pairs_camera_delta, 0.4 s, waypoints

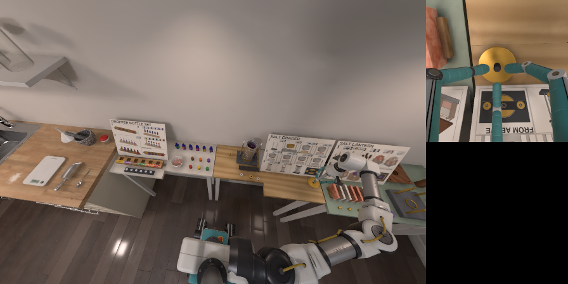R 719 263 974, 1 57 82, -78 -51 36, 28, tips 0 -20 199, 18 10 199, -17 10 199. Base. Camera 1876, -1 -57 -82

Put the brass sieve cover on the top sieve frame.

position x=+0 y=+8 z=+11 rotation rx=+0.2 ry=+0.2 rz=-0.2 grip=+1 thumb thumb_x=+0 thumb_y=+0 thumb_z=+0 index index_x=+0 index_y=+1 index_z=+0 middle middle_x=+0 middle_y=+0 middle_z=+0 | base forward=+0 left=+0 turn_left=+0.0
